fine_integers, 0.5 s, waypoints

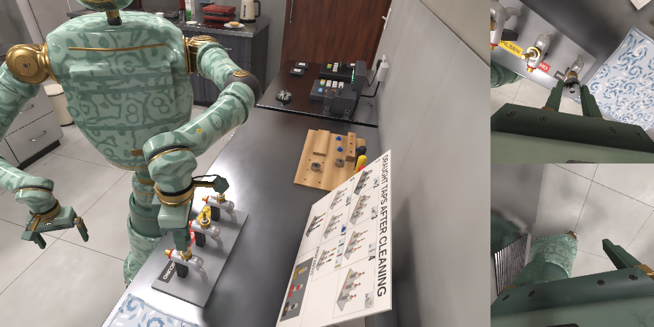R 327 -250 822, 0 0 -100, 0 -100 0, 110. L 589 117 1065, 1 -1 -100, 97 -22 1, 32. Base. Camera 987 142 1561, -76 20 -61, 24 97 2
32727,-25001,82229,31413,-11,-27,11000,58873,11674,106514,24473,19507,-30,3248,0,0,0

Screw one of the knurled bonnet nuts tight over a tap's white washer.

32719,-24990,82236,31413,-11,-20,11000,58972,11747,103122,24535,19560,16,2386,-1,2,1
